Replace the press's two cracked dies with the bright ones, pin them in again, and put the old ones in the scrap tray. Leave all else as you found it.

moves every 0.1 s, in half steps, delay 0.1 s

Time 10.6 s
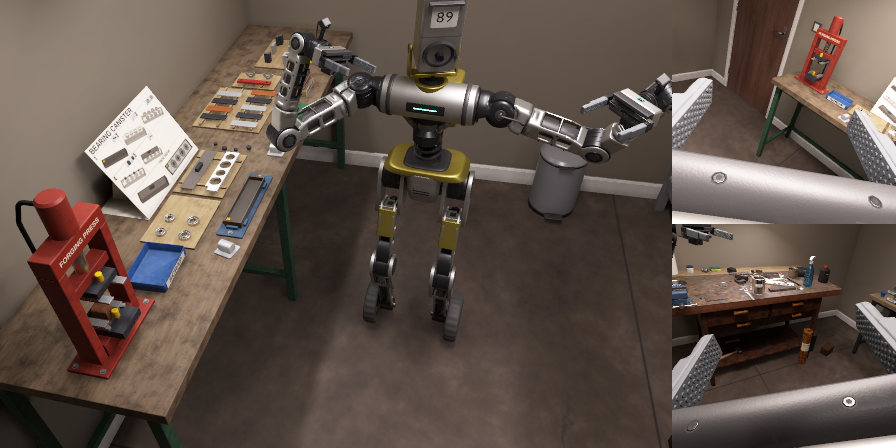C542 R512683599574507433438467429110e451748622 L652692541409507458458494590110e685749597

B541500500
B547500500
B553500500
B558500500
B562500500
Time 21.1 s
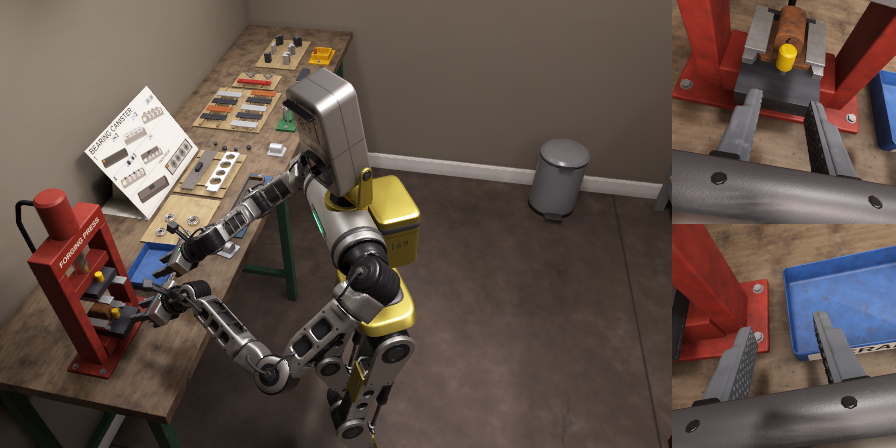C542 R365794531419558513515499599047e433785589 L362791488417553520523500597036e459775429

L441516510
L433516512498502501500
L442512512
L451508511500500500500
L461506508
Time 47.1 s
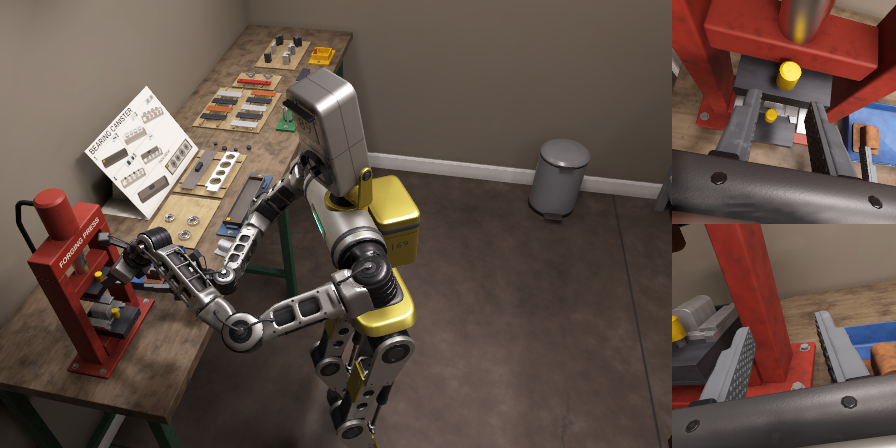C542 R359796522400497504504500600050e438790587 L350759490429568517523500597037e442747440

L458510510
L478506506
hold
R500500500
hold
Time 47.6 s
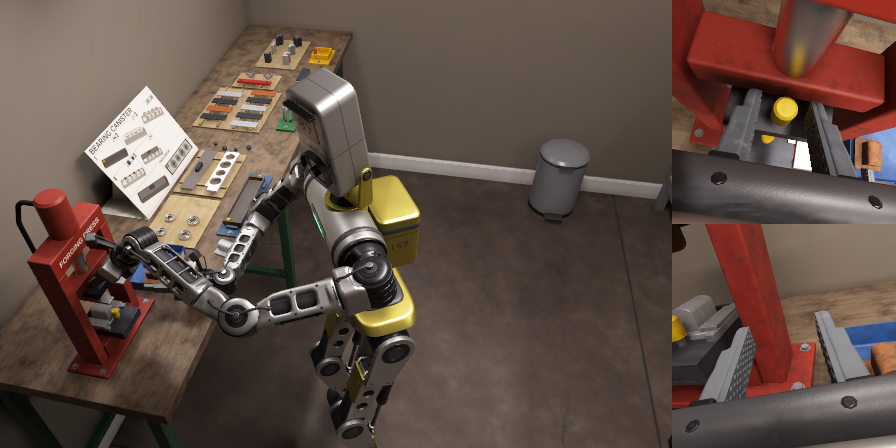C542 R359795522400497504504500600050e438790587 L344760492429568517523500597037e441745445

R500500500500500500496 L500500500500500500463
R500500500
hold
hold
L498496501
L498482501
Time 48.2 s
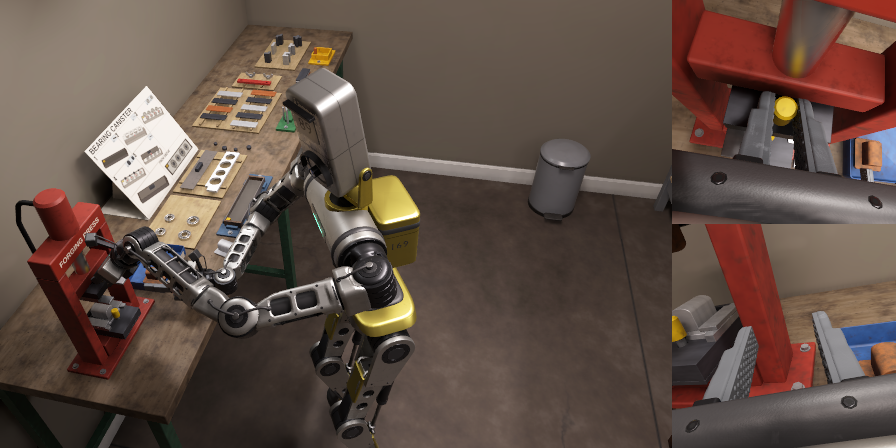C542 R359796522400497504504500600046e438790587 L344760492429568517523500597017e441745445

R499496494501502502500 L500466500
R496478463499506507500 L500458500
R492456429501512513500 L505462497
R489440403503516517500 L529470491
R486434393502518520500 L552478482499500498500
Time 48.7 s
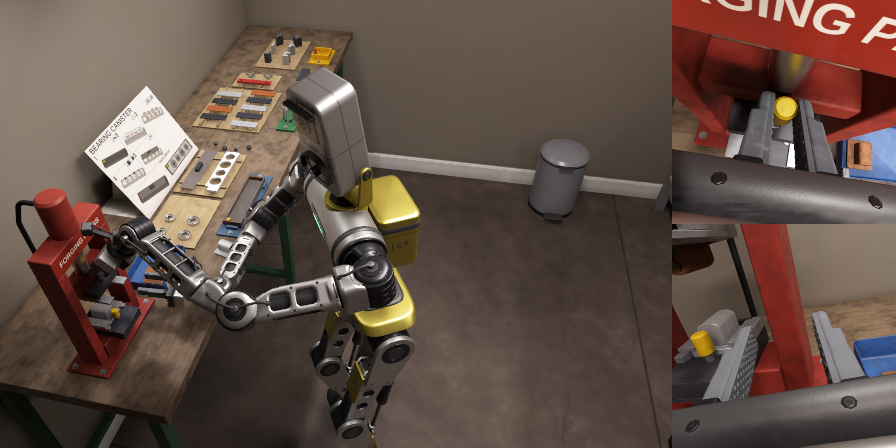C542 R357788509401489512512500599046e434791571 L346751491429568517523500597017e441741444

R476434396502518520500 L549480477498498492500
R460442417503514517500 L533484477498498488500
R435462458503508510500 L514490488
R419480495502504503500 L504496495
R424492513 L500498500499500498500
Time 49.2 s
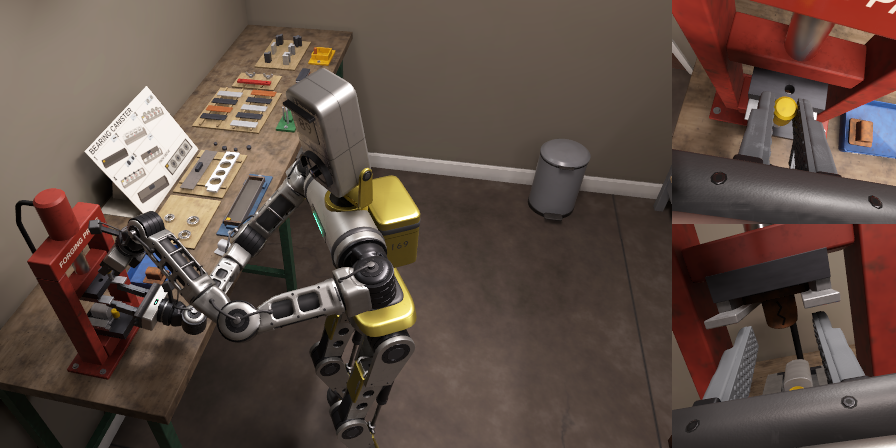C542 R344775492406476523523500597046e428781544 L354747487433572515522500597017e442740439

R440498515 L500500500
R452502513
R462500510
R478500506
hold
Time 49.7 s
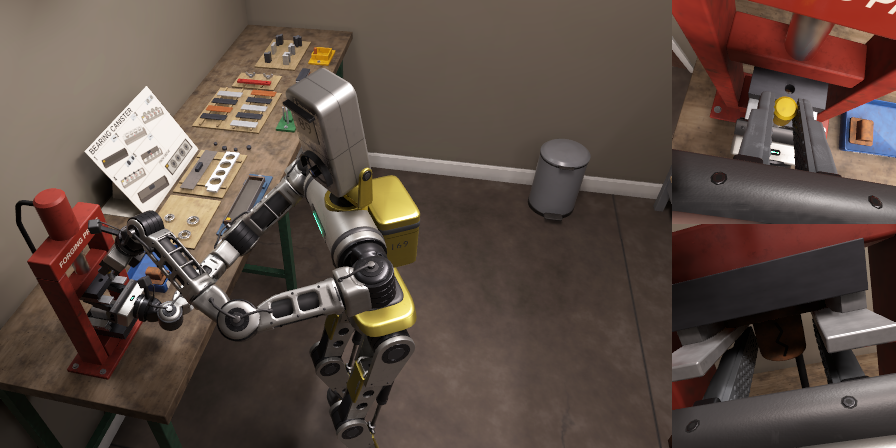C542 R333774494405477523523500597046e425776541 L354747487433573515522500597017e442740439

hold
R501502502500500500460
R499502503500500500460
R500500500500500500460
hold
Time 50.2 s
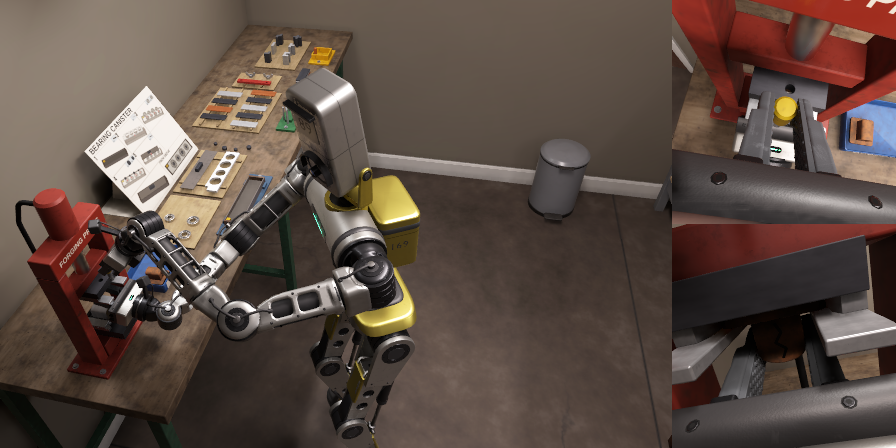C542 R333774495405477523523500597030e425776541 L354747487433573515522500597017e442740439

hold
R520500495
R550500488
R577500482
R588498478
R590498477e521526509
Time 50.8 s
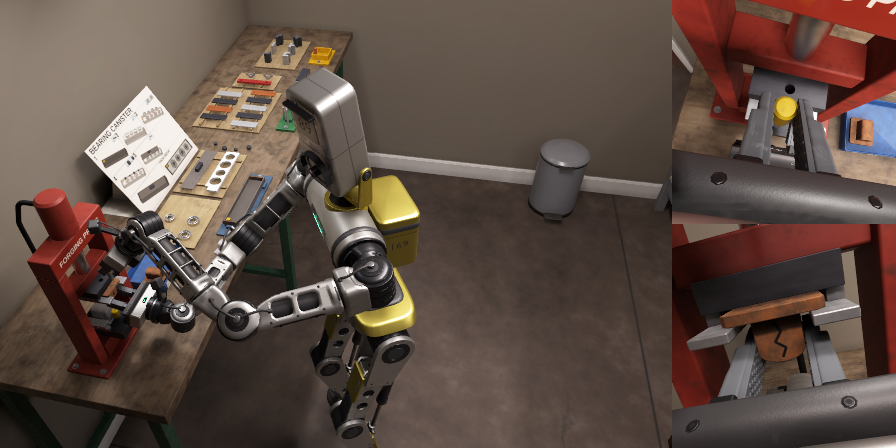C542 R346775491405477523523500597030e429782544 L354747487433573515522500597017e442740439

R590498477
R582506491496502489500
R570518506491504468500
R550530527489504451500
R526534543486506442500
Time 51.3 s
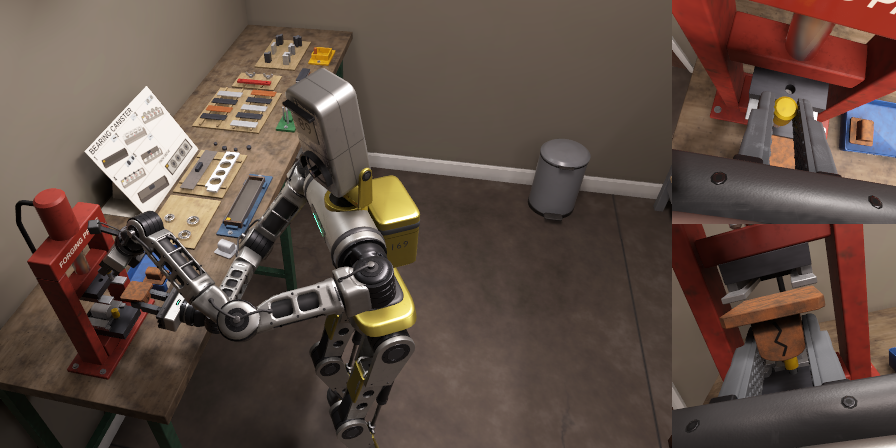C542 R366779491403499525525500597030e436790547 L354747487433573515522500597017e442740439

R510540559484508438500
R506542568482506439500
R499542583481506442500
R489540603483506445500
R478536616486504455500
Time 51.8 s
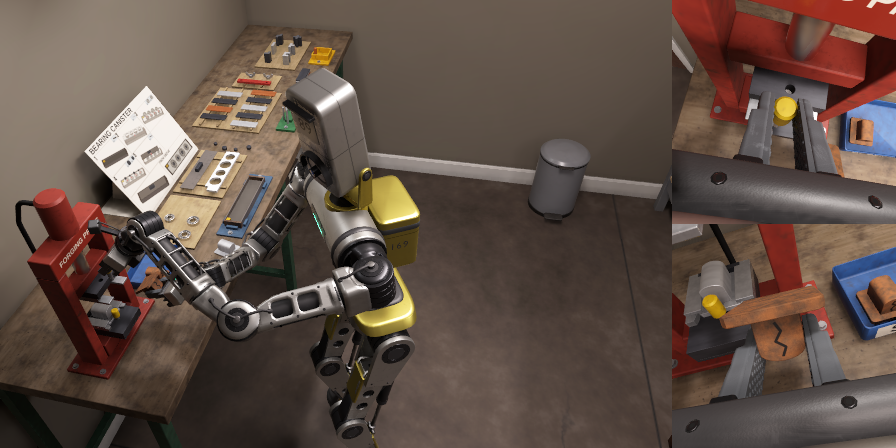C542 R366792515423559524530500595030e439794555 L354747487433573515522500597017e442740439

R472532621490502466500
R474528625493504474500
R480528628492506477500
R490528625491508475500
R498528618493510474500
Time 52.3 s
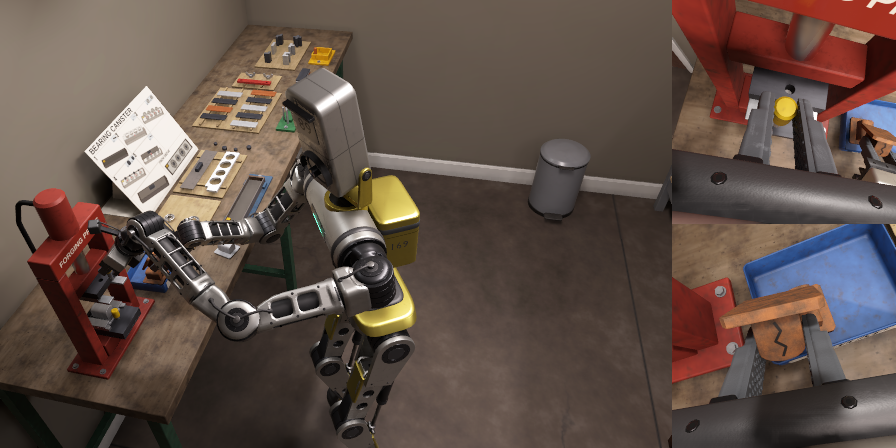C542 R361801548442579521535501594030e440794575 L354747487433573515522500597017e442740439

R503526599493510479500e511498544
R505518575494508485500e512500530
R507510544497504490500
hold
R501498502
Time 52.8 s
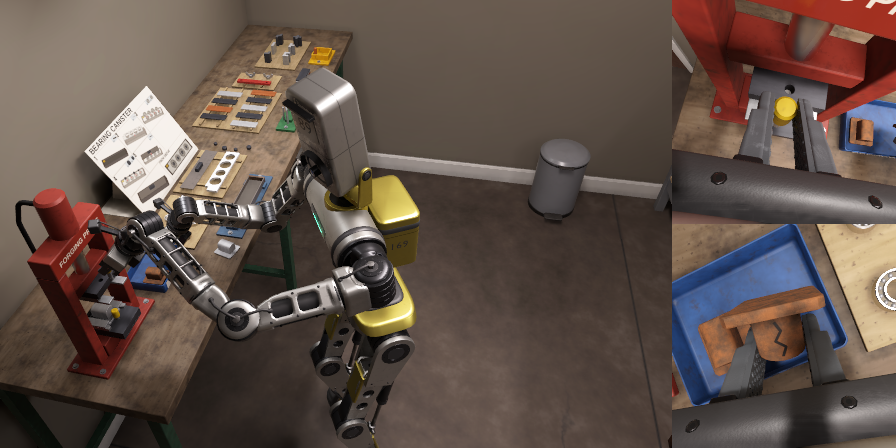C542 R362805562452586520539500592030e442794583 L354747487433573515522500597017e442740439

hold
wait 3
R502494499
hold
hold
hold
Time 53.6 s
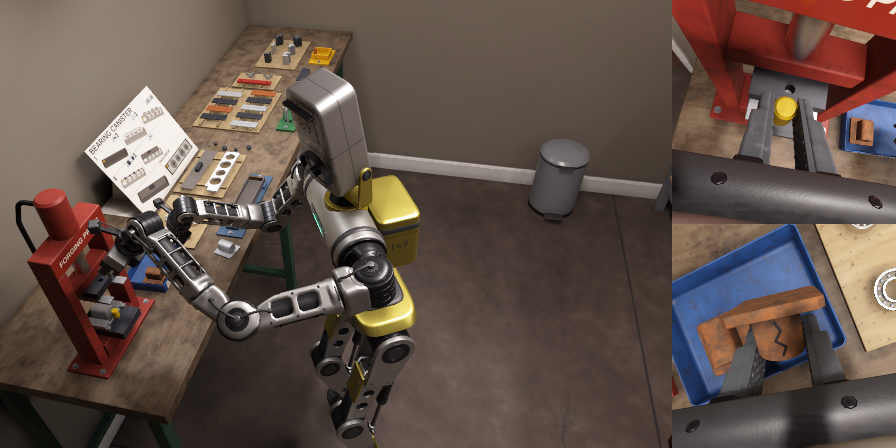C542 R362804562452586520539500592030e442794583 L354747487433573515522500597017e442740439

R490522503
R481546504
R484554504
R492542502
R497528499
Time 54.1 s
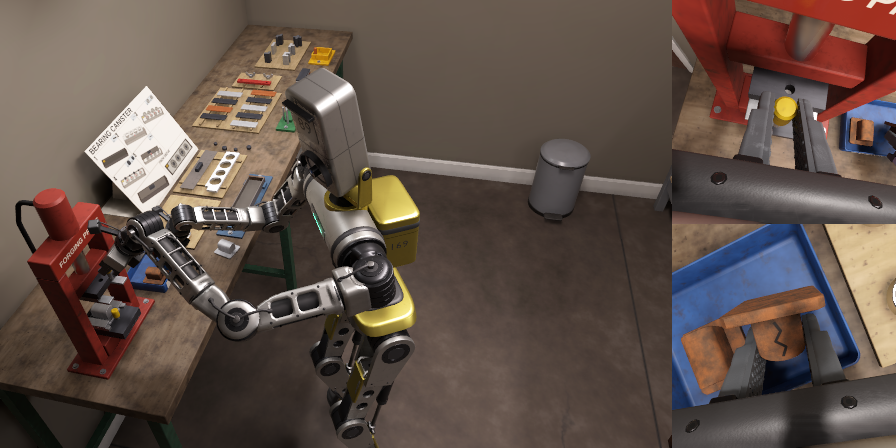C542 R359815563452586520539500592030e444795583 L354748487433573515522500597017e442740439

R499516498
R502506499
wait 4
R500500500
hold
R501500502
hold
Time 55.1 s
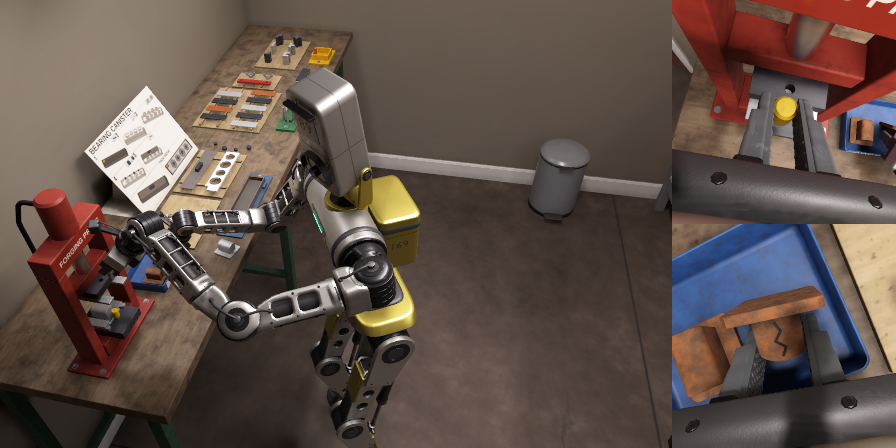C542 R359817563452585520539500592030e445796583 L354747487433573515522500597017e442740439

hold
R501500502500500500516
hold
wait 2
R505484497
R512454493e492496493
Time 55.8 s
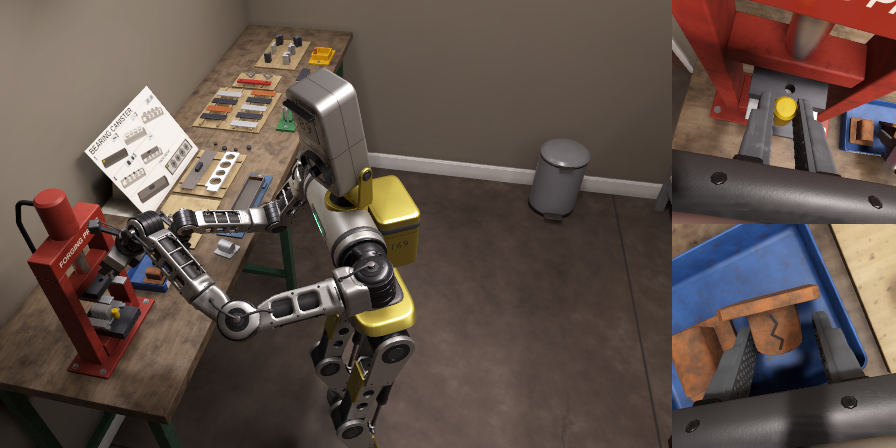C542 R359816563452585520539500592046e445795584 L354747487433573515522500597017e442740439

R529440495504502507500e504502500
R552454503508504518500e535516517
R579478513515508531500e576528538
R600494519522512543500e612528552
R613496521525512548500e630516560
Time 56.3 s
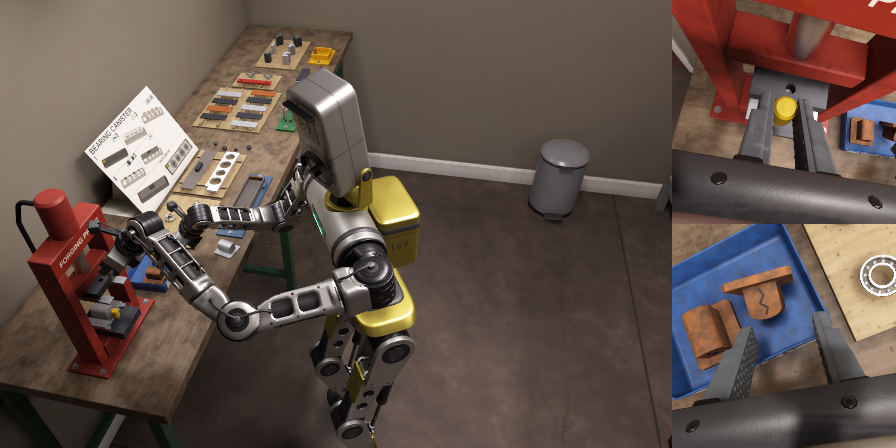C542 R372806564439574529543500590046e459800590 L354747487433573515522500597017e442740439

R619490520525508548500e630500560
R617488521523506545500
R613490521520502539500
R598492519517500530500
R574496513512498521500
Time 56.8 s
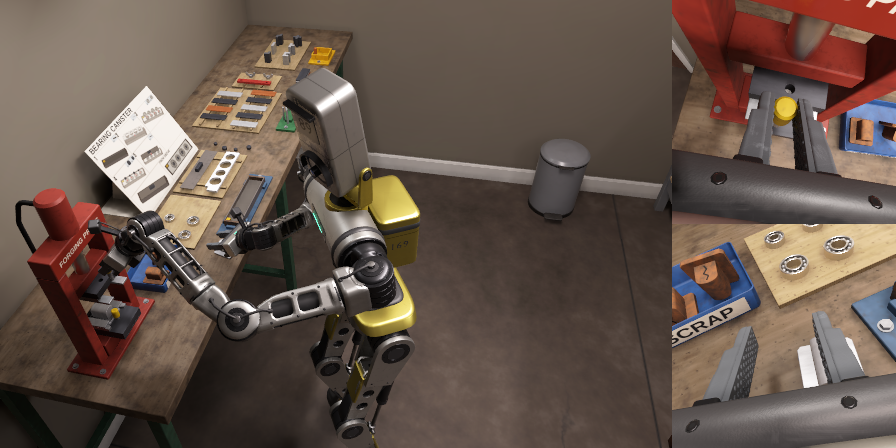C542 R403804569418538544548500588046e489795606 L354747487433573515522500597017e442740439

R544500510508500514500
R519502505
hold
hold
hold
hold
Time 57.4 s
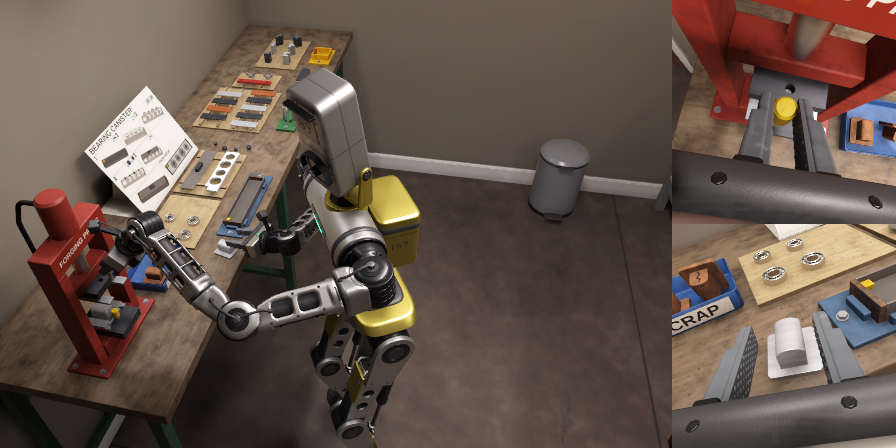C542 R411804571416529545547500588046e494792608 L354747487433573515522500597017e442740439

hold
R498502501
hold
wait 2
R485518506500498500511
R470538512
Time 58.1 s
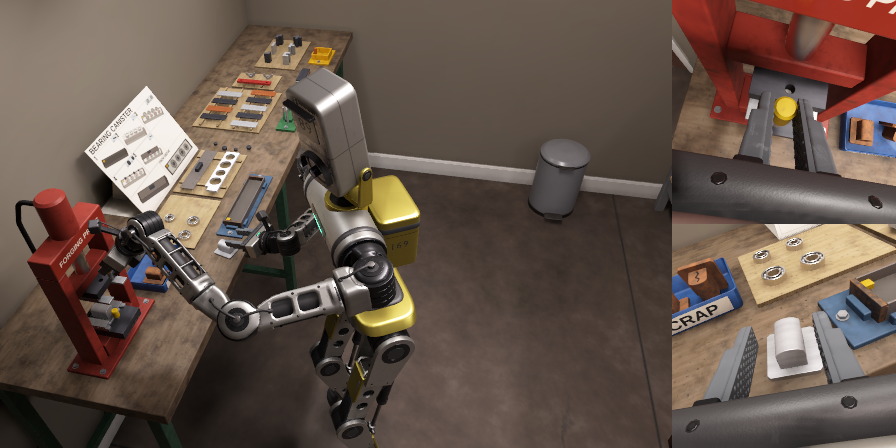C542 R410805572416529545547500588046e493792609 L354747487433573515522500597017e442740439

R468542513
R474534510
R480528509
R485524506
R493514504
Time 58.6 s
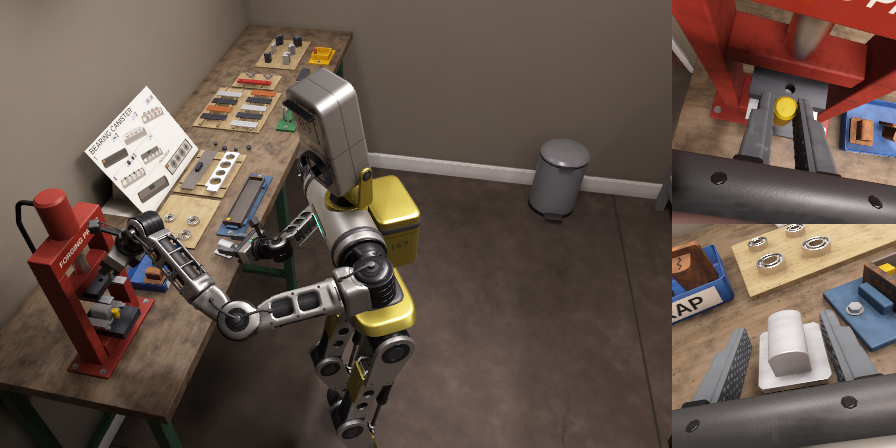C542 R403814574415529545547500588057e490792609 L354747487433573515522500597017e442740439

R498504501
hold
hold
R500500500500500500460
R500500500500500500460
R500500500500500500461
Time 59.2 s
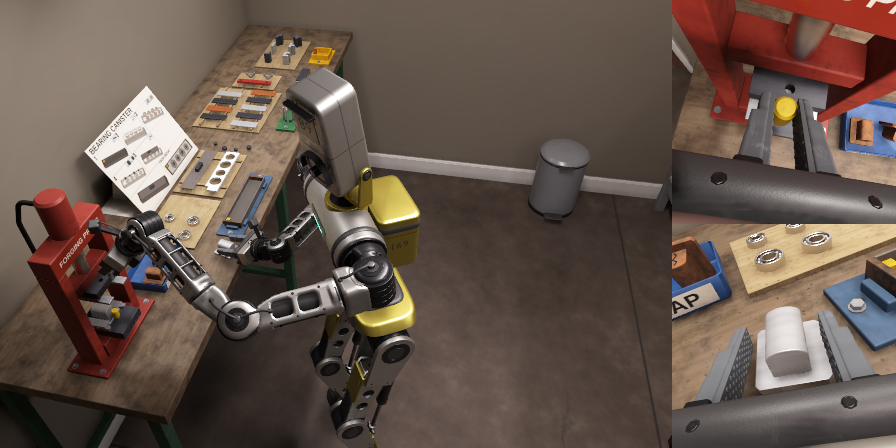C542 R403815575415529545547500588029e490792609 L354747487433573515522500597017e442740439

hold
R499482498
R499448498498500501500
R493428488491502509500
R484434468479506523500
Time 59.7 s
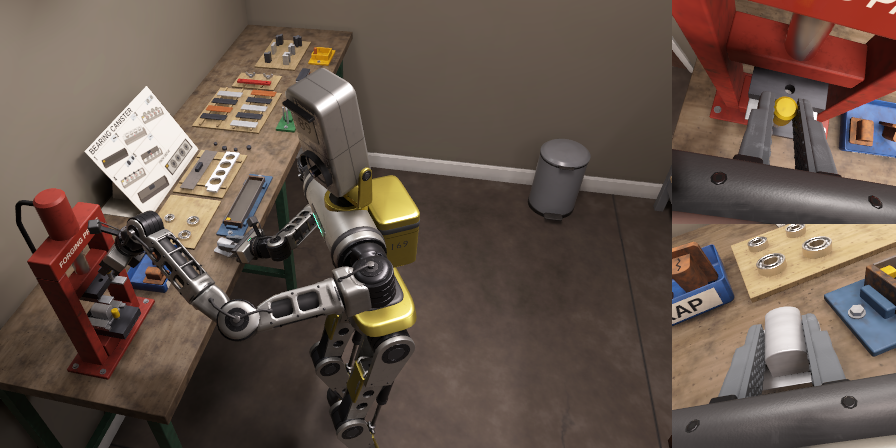C542 R403808574415529544547501588030e489792609 L354747487433573515522500597017e442740439

R476452449464508534500
R470468439456508541500
R469480437453506543500
R470482434453504543500
R472482433451502544500
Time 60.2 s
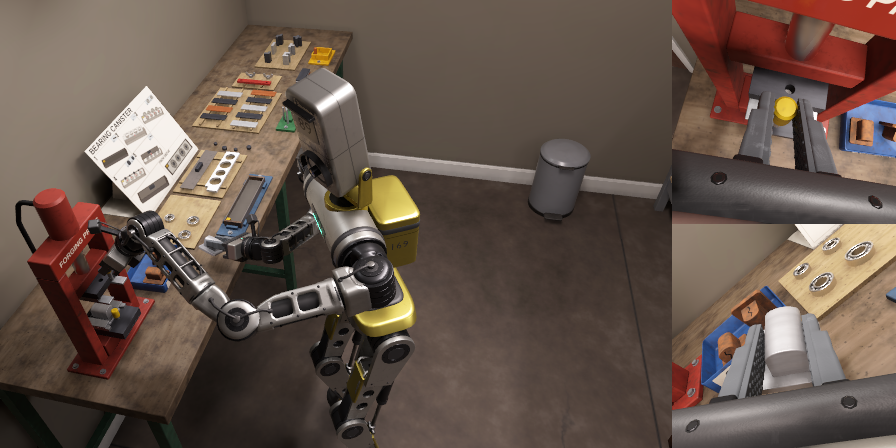C542 R395799560411516542545547576030e486802593 L354747487433573515522500597017e442740439

R473480435450500542500e476520449
R474480434449496540500e473516456
R474478434449494540500
R476476433447492541500
R479474434446490539500
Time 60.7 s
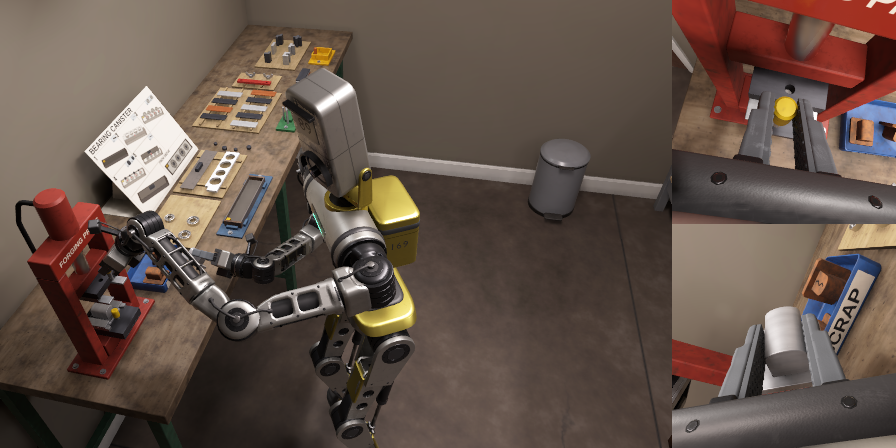C542 R388794542407500537517588544030e479806579 L354747487433573515522500597017e442740439

R482474435445488538500
R485472433445486538500
R485470433446484535500
R486470434445482533500
R484470435442482532500
